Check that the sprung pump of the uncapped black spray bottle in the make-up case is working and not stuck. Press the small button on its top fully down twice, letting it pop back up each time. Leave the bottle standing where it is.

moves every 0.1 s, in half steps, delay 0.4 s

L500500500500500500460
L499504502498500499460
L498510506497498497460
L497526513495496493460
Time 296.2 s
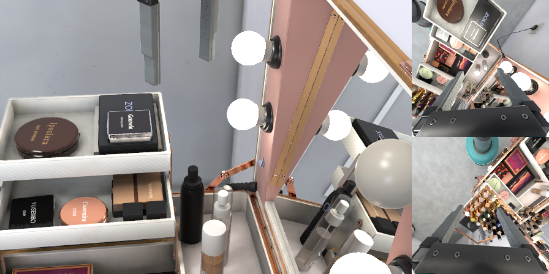C535 R447573310499600500570501572080e387525285 L495577400500600500569500572080e459531456

L496544520492492491460
L500558521489490488460
L504570520488490487460
L511578515489492488467
L515580507491492489500
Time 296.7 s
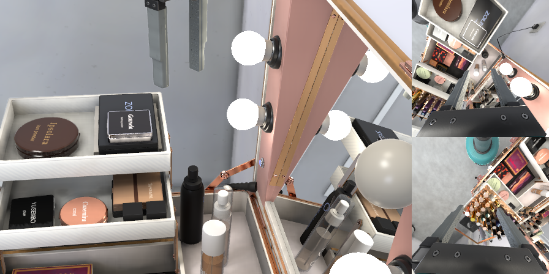C535 R447573310499600500570501572080e387525285 L495581402504600497567499574046e456529459

L514570502491492492500
L514556499492494494500
L511540496497498495500
L510526495498498496500
L505512497
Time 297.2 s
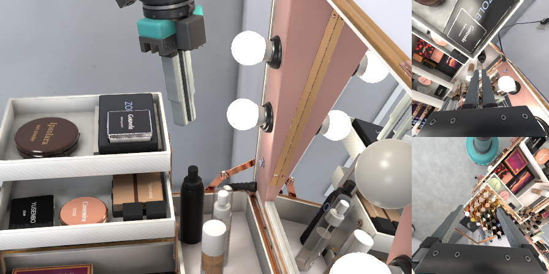C535 R447573310499600500570501572080e387525285 L497601406516598488561500580001e447524464

hold
hold
hold
L504514498
L508530499
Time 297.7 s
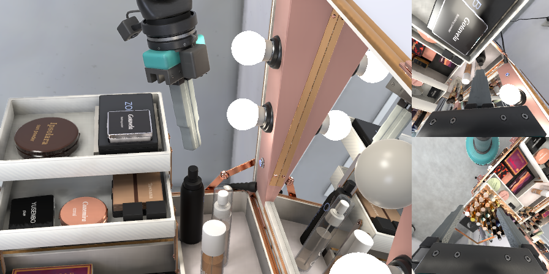C535 R447573310499600500570501572080e387525285 L500609406520597486559500581000e449526463

L507534501
L506530500
L501524498
L500522500
L496524502
L493528502
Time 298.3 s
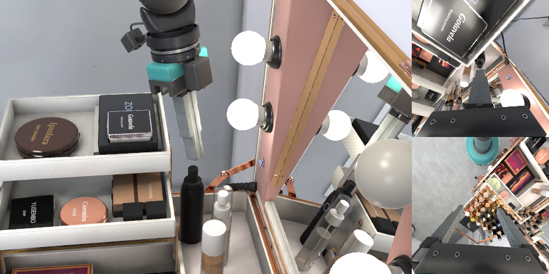C535 R447573310499600500570501572080e387525285 L501614406520597486559500581000e451528462

L489540504500500503500
L489548504
L488546505
hold
L489544504
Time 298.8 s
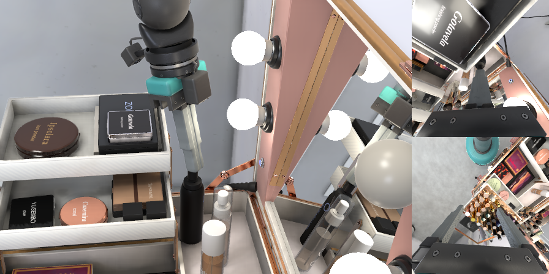C535 R446572310499600500570500572080e387525285 L501619405521597486559499581000e453530462

hold
L489542504
L493530502
L497516503
L502502501
L503494500
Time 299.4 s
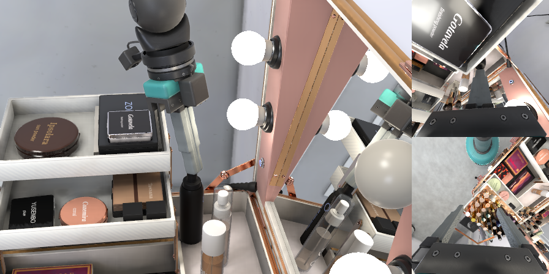C535 R446573310499600500570500572080e387525285 L501619405523596485559499581000e453530462

L503490497
L501490498
L500502500
L499514502
L497518500
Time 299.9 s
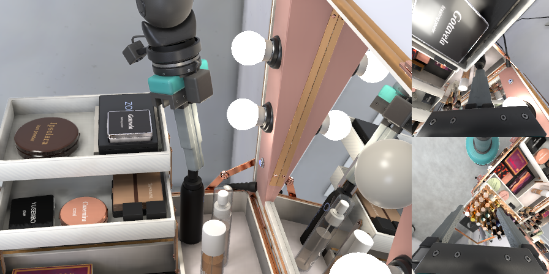C535 R447573310499600500570501572080e387525285 L502617405519597486559500581000e453530462

L494520500
L492530504
L489538504
L489542504
L488546505
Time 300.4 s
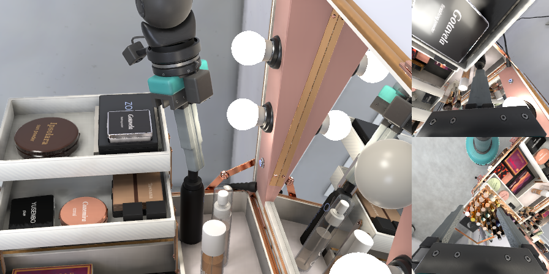C535 R447572310499600500570501572080e387525285 L501618405520597485559500581000e453530462

L487546502
L489542504
L492530504
L496516502
L500504500
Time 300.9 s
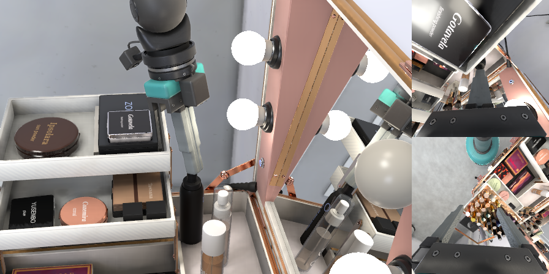C535 R446572310500600500570500572080e387525285 L501619405523596485559499581000e453530462

L503492500502500504540
L500478500500500503540
L497464503500500500540
L492450506500500500540
L491440508500500500540e471474512
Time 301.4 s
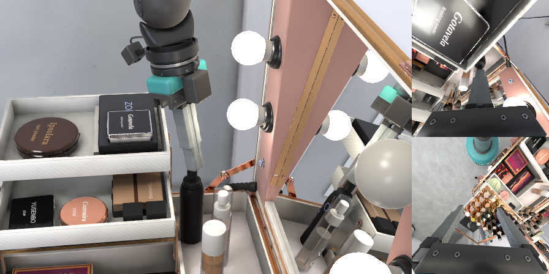C535 R447573310499600500570501572080e387525285 L501618405520597486559500581000e452530462

L489434509500500500540e467476514
L487432510500500500540
L488436508500500500532
L491444508
L492458506
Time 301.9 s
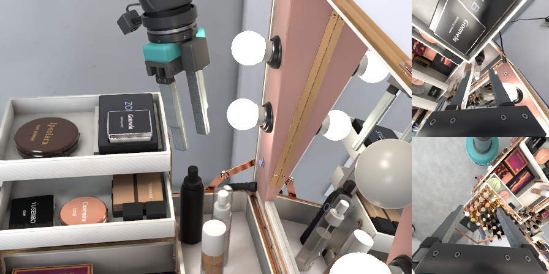C535 R447573310499600500570501572080e387525285 L500605407520597486558500581043e448525463

L495472503
L499486502
hold
hold
hold
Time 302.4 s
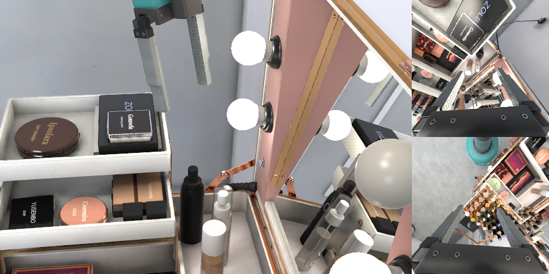C535 R447573310499600500570501572080e387525285 L496590409520597486558500581080e440519466

hold
hold
hold
hold
hold
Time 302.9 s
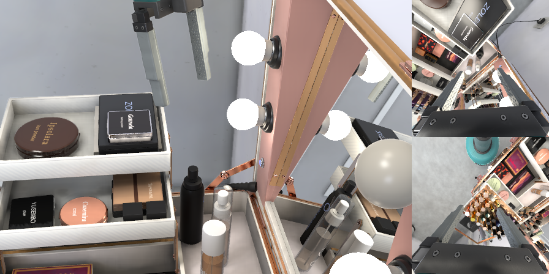C535 R447573310499600500570501572080e387525285 L496589409520597486558500581080e440519466

hold
hold
hold
hold
hold
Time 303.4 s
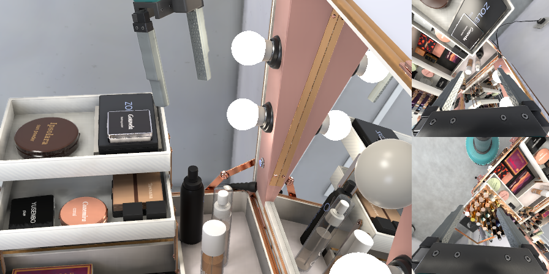C535 R447573310499600500570501572080e387525285 L496589409520597486558500581080e440519466

done
